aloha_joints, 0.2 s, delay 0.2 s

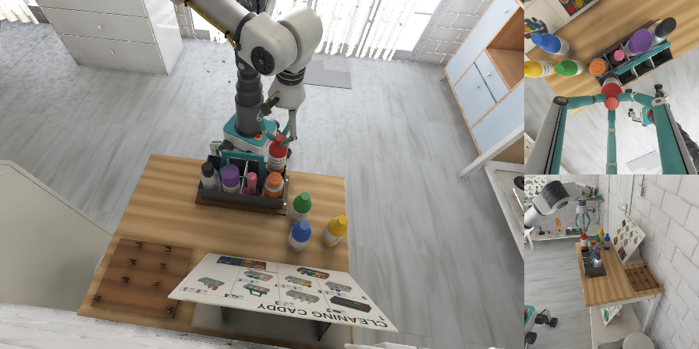R joints 11 131 -20 96 -50 77 30, 410 -520 245, -2 1 -100, -78 63 2, 23, tips 0 -17 198, 15 10 199, -16 9 199. Torso joints 276. Base. Camera 575 -955 782, -24 48 -84, 87 48 3
[0.184, 2.278, -0.354, 1.667, -0.868, 1.337, 0.522, 0.13, 0.000, -0.017, 0.198, 0.015, 0.010, 0.199, -0.016, 0.009, 0.199, 0.276, 0.000, 0.000, 0.000]

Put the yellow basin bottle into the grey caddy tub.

[0.164, 2.248, -0.373, 1.695, -0.905, 1.273, 0.542, 0.04, 0.000, 0.002, 0.192, -0.010, -0.004, 0.188, 0.008, -0.006, 0.188, 0.276, 0.000, 0.000, 0.000]
